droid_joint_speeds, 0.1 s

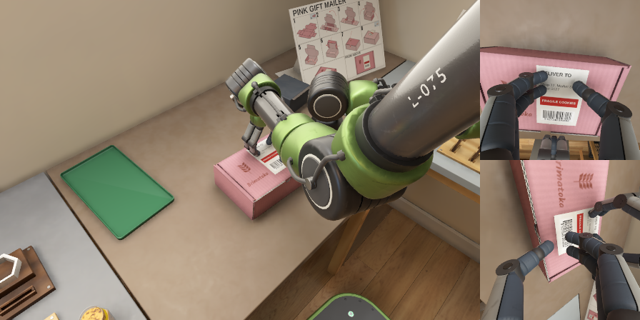R joints -39 -1 91 5 -97 37, 430 17 112, 53 2 -85, 85 4 53, 16, tips 0 -17 145, 12 16 147, -12 16 147. L joints -17 13 70 38 -71 100, 535 21 95, 5 2 -100, 4 -100 -2, 36, tips 0 27 146, 12 -25 147, -12 -27 147. Torso joints 828. Base. Camera 69 459 692, 55 -43 -72, -61 -79 1

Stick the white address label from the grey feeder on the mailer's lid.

[0.00, 0.00, 0.00, 0.00, 0.00, 0.00, 0.87, 0.000, 0.000, 0.000, 0.000, 0.000, 0.000, 0.000, 0.000, 0.000, 0.00, 0.00, 0.00, 0.00, 0.00, 0.00, 0.66, 0.000, 0.000, 0.000, 0.000, 0.000, 0.000, 0.000, 0.000, 0.000, 0.000, 0.000, 0.000, 0.00]
